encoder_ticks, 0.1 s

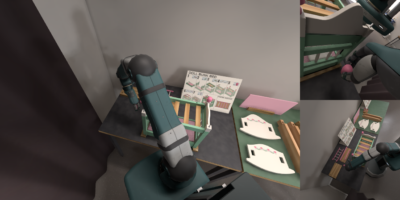R joints -2 45 88 83 -168, 500 -7 226, 2 -12 -99, -99 13 -3, 20, tips 15 29 124, 22 64 126, 4 64 125. Torso joints 727. Base. Camera 9 139 895, 57 -29 -77, -45 -89 0
2027,2555,3049,2995,132,20,15,29,124,22,64,126,4,64,125,727,0,0,2048

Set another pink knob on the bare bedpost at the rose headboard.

2015,2444,3117,3040,128,6,16,41,122,21,56,124,5,60,124,727,0,0,2048
